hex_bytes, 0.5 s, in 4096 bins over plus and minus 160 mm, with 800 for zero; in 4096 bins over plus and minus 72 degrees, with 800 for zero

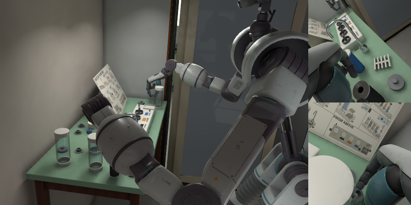R 23 584 1769, -3 100 1, -98 -3 18, 9, tips 22 36 153, 24 75 155, 9 56 78. L -129 548 907, 0 100 0, -17 0 -98, 30, tips 24 -23 135, 24 -93 137, 9 -54 92. Base. Camera 663, 2 34 94, 100 -6 0

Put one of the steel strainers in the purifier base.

A6596C38E800800800FFF800800800800800800800800800800800800800800800BD8800800800800800800800800800800800800
